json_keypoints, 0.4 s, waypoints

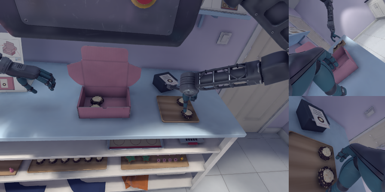R 176 -406 88, -9 -20 -98, 81 -58 4, 87, tips 15 -4 124, 24 98 125, 6 98 125, -10 40 66. L 218 274 153, 13 -32 -94, 6 95 -31, 62, tips 15 -8 125, 21 -86 126, 4 -86 125, -13 -86 122. Base. Camera -376 -10 624, 74 -21 -64, -16 -98 13
{"right": {"points": [187.1, -382.4, 205.6, 132.4, -374.8, 86.3, 219.5, -437.4, 90.6], "thumb": [15.0, -4.4, 124.2], "index": [23.9, 98.0, 125.2], "middle": [6.5, 97.8, 125.2], "ring": [-10.0, 40.0, 66.0]}, "left": {"points": [201.9, 312.4, 265.9, 220.6, 313.0, 140.5, 215.5, 235.0, 166.3], "thumb": [14.9, -8.2, 124.6], "index": [20.7, -85.5, 125.5], "middle": [3.8, -85.5, 125.2], "ring": [-12.7, -86.1, 121.8]}, "base": [0.0, 0.0, 0.000]}

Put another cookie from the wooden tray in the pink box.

{"right": {"points": [185.3, -394.7, 159.8, 130.8, -387.2, 40.4, 217.7, -449.9, 44.9], "thumb": [15.0, -3.4, 124.2], "index": [23.9, 97.0, 125.2], "middle": [6.4, 97.7, 125.1], "ring": [-10.0, 40.0, 66.1]}, "left": {"points": [202.0, 312.4, 265.9, 220.7, 313.2, 140.4, 215.6, 234.8, 166.4], "thumb": [15.0, -7.9, 124.6], "index": [20.7, -85.7, 125.5], "middle": [3.8, -85.7, 125.3], "ring": [-12.6, -86.3, 121.8]}, "base": [-0.1, -0.2, 0.000]}
